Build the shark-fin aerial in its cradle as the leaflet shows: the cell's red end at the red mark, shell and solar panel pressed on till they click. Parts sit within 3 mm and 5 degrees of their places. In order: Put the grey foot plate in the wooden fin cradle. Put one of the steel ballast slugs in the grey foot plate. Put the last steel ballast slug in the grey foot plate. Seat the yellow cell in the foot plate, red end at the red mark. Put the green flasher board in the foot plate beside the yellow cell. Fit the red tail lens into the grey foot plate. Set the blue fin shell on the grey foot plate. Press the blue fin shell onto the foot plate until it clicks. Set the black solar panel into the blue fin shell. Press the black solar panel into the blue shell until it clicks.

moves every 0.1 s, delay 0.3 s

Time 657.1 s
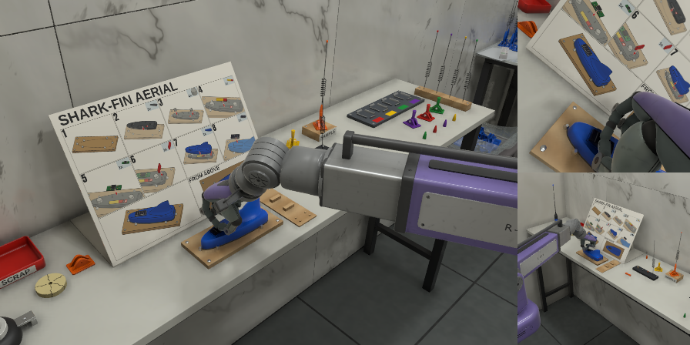C532 R483647435500600500433500574000t518541603i521551602m506533573r492529567l483531559e528596407

Rr500500498
hold
Rt500502499i499499499l500500501
Rt500498500i499502500m500500503r499500502l500500502
Rt499492501i498510502m500502508r499500503l500500505
Rt500489500i498514503m500501507r499502510l500501510
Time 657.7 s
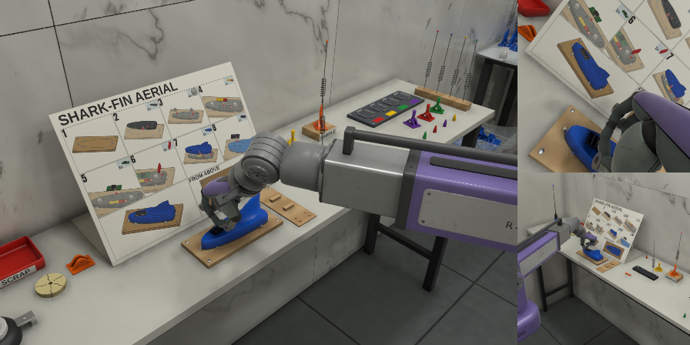C532 R483646435500600500433500574000t518541603i521552602m506533573r492529566l483531559e528595407

Rt501489502i498513502m500501504l500501506
Rt501493502m500501503r500502506l500501504
Rt500497500m500501503r500501503l500501502
Rm500501503l500501504
Rm500501503
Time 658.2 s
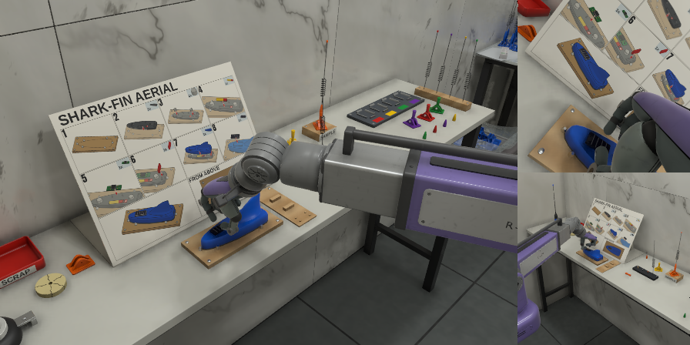C532 R483646435500600500433500574007t518529605i518567605m506534581r491531576l482531567e528595407

R502500502498502503500m500501503
R502501503497504505500
R502502502498503504500m500501502
R501504500
R502505500500500501500
R501504500
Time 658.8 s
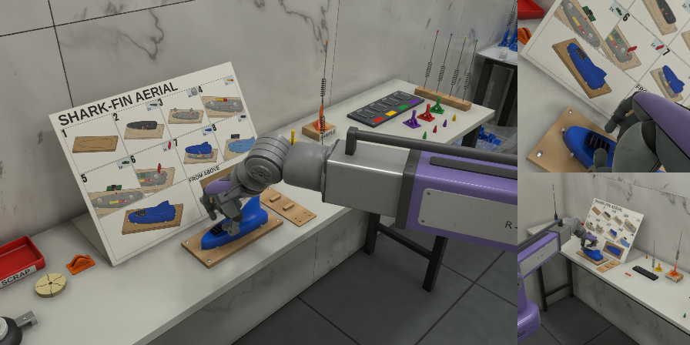C532 R483646436495600498435499576008t517528604i518568605m507536586r491532578l482532570e530596408

hold
hold
Rt500502500i500499500
Rt500505500i500496500
hold
Ri500496500
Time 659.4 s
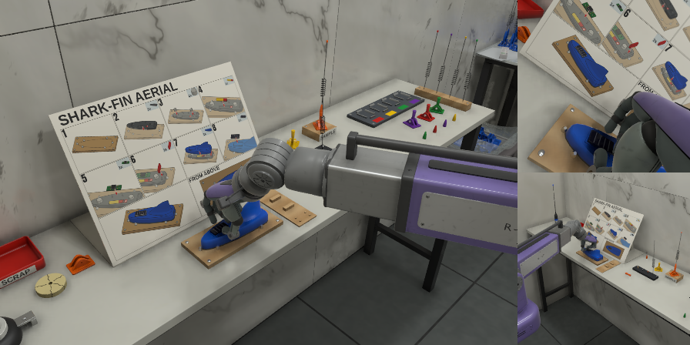C532 R483648435494600498435498576008t517528604i518568605m507536586r491532578l482532570e530597408

Ri501495499
Rt500501500i501495499
Rt500502500i501495499
Rt500503500i500495499
Rt500503500i500496499
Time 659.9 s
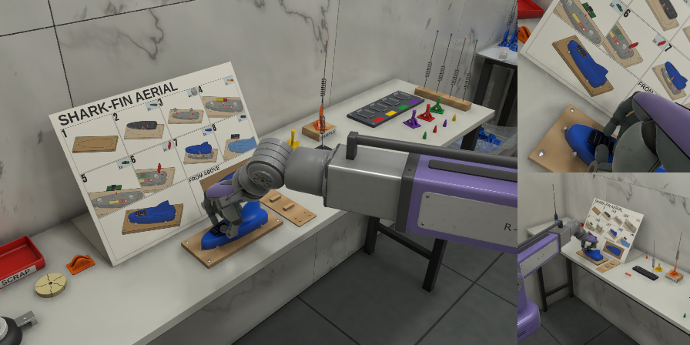C532 R483648435494600498435498576000t517533604i519561604m507536586r491532578l482532570e530597408

Rt500500499i500498499r500499499
Rt501503497i501496497m500498496r500499496l501500497
Rl501499496
Rt500504498i501495497m500498496r500499496
Rm500498496r500499496l501499496
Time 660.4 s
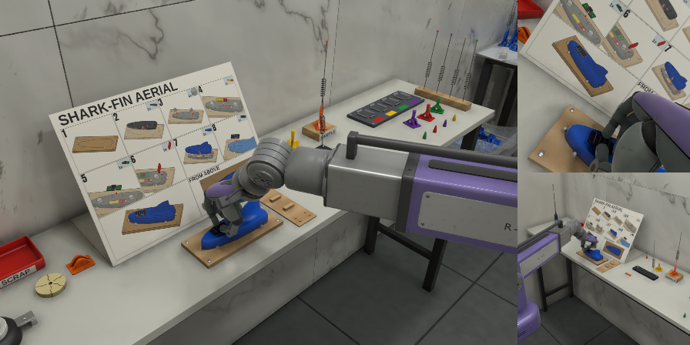C532 R483648435494600498435498576000t518534604i519559604m507536586r491531578l482532569e530597408

Rm500498496r500499496l501499496
Rm500499496r500499496
Rm500499496r500499496l501500497
Rm500499496r500499496
hold
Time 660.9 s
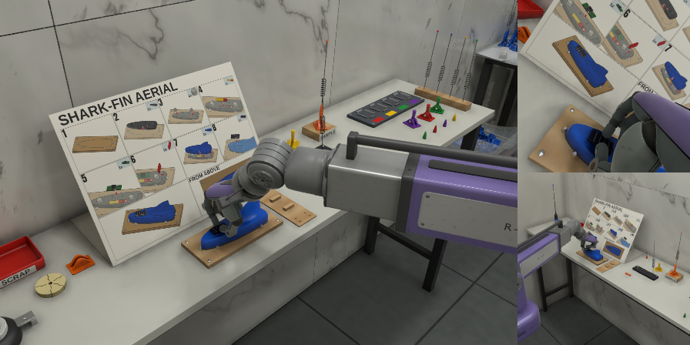C532 R483648435494600498435498576000t518535604i519559604m507533578r492529571l483530562e530597408

R501500500500499500500m500500497r500500496l500500498
R501500500500498500500
hold
Rm500500498r500500497
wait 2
Rt500502499i501497499m500500501r500500499
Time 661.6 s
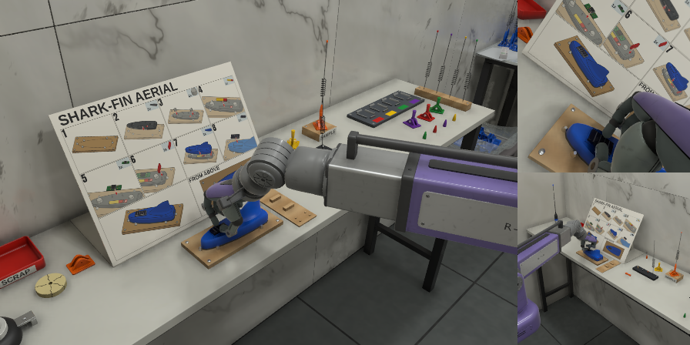C532 R483648435495600498434498575000t518535604i519559604m507533573r492529566l483531558e530597408

Rt501500500i500499500r500500501
Rt500499500i500501500
hold
Rt500498500i500502500
Rt499497500i499504501m500501503r500500502l500500502
Rt500494501i499506501m500500505r500500503l500501504
Rt499496500m500502507r499502505l500501505
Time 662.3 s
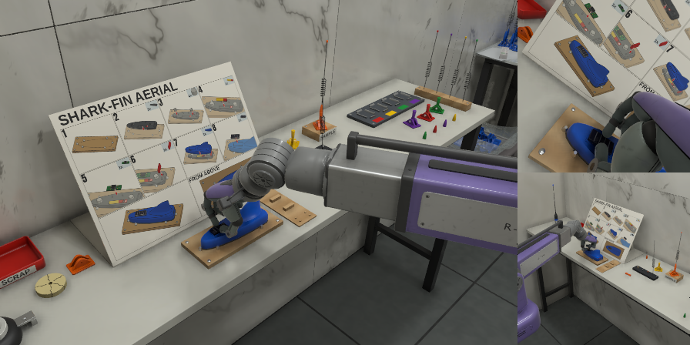C532 R483648435495600498434498575000t518534604i519560604m507533574r492529567l483530559e530598408

Rm499502507r499502505l500500503
Rm499502507r499502506l500500506
R501498501
R501496501m500501503l500501503
R501495500m500501502r500500502l500501502
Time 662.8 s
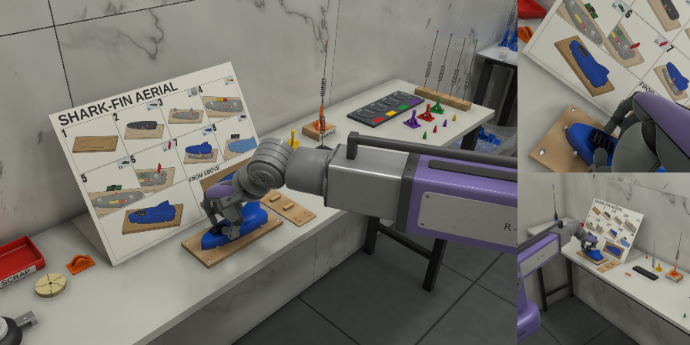C532 R483648435495600498434498575006t517529604i518566605m506535583r491531574l483531564e530598408

R501494500m500501502l500501502
R501494499501499499500l500501502
R501495499502498496500l500501502
R501496499502498495500l500501502
Rl500500502
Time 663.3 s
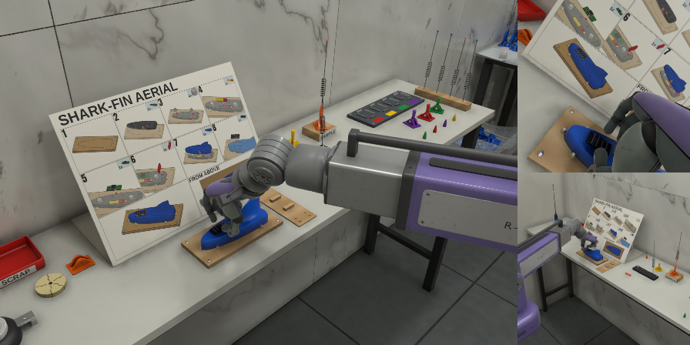C532 R483646435495600498434498575007t517529604i518566605m506536586r491531578l482532569e530596408

R501498500501500499500
hold
Rt500504500i500496499
Rt500505500i500495499
hold
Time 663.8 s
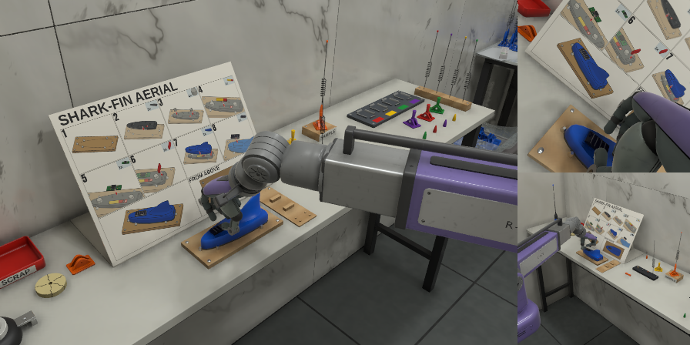C532 R483645435500600500432500574007t517529604i518566605m506536587r491531579l482532570e528595407

Ri501495499
Rt500502500i501495499
Ri501495499
Rt500503500i500495499
Rt500503500i500496499
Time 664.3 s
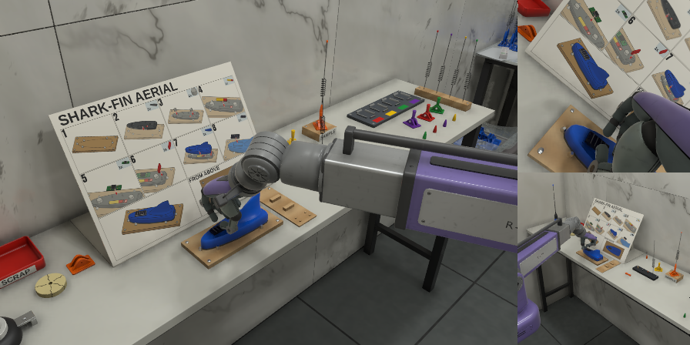C532 R483645435500600500432500574000t517534604i519559604m506536587r491531579l482532570e528595407

Rt500504500i500496499
Rt500504499
Ri500498499
Rt500503500
Rt500503500
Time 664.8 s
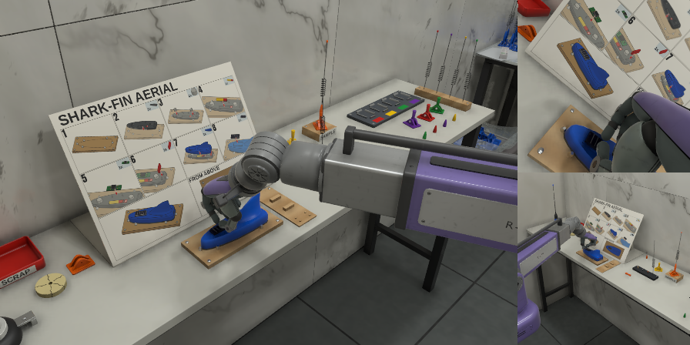C532 R483645435500600500432500574000t517539604i520553603m506536587r491531579l482532570e528595407

hold
Rt500503500i500499500
R501500500t500499499
R501502500t501500498i501497498m500499497r500499497l501500498
R501505500m500499496r500499496l501499497
R501507501t501503498i501497498m500498496r500499496l501499496
R502508501t500502499i500498499m500498496r500499496l501499497
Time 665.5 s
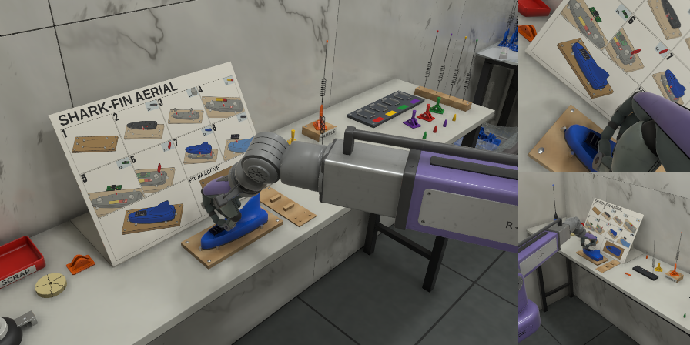C532 R483646435500600500432500574000t517541604i520553603m506536586r491531578l482532570e528595407

R502508500m500499496r500499496l501500497
R501508500t500502500i500498499r500499496
R501510501t500503500i500497499m501499497r500499496l501500497
R501512501m501499496r500499496l501500497
R501514501m500499496r500499496l501500497
